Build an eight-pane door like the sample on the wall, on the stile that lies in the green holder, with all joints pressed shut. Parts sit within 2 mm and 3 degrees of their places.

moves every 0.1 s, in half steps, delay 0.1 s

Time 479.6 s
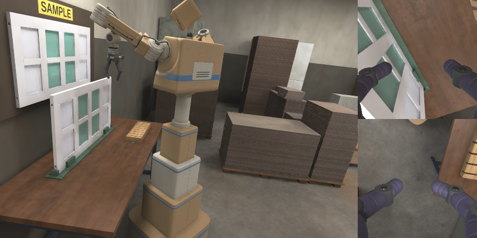C518 R509577709500600499400500495032t500475646i500524647e547473730 L400557610500600502588501452060t500539646i500462647e400474556

hold
hold
hold
hold
hold
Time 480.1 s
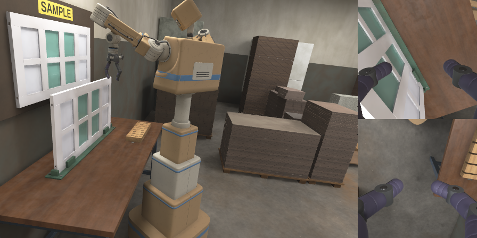C518 R510577709500600499400500495032t500475646i500524647e547473730 L400557610501600502588501452060t500539646i500462647e400474556

done
